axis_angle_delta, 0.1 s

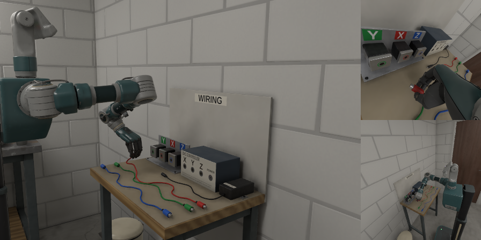R 493 -21 71, 15 4 -99, 40 -92 2, 11, tips 16 33 124, 21 60 126, 4 59 126, -13 55 122, -28 55 110. Base. Camera -240 -1167 459, 66 74 -16, 75 -66 1

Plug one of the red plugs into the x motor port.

position: -0.1 -1.6 0.3; rotation: 0.04 0.01 -1.00 13.5; gripper: 0.0; thumb: 0.2 2.2 -0.8; index: -0.1 -1.3 -0.5; middle: 0.0 -0.7 -0.3; ring: 0.0 -0.1 -0.1; little: 0.0 0.0 0.0
base: 0.0 0.0 0.0
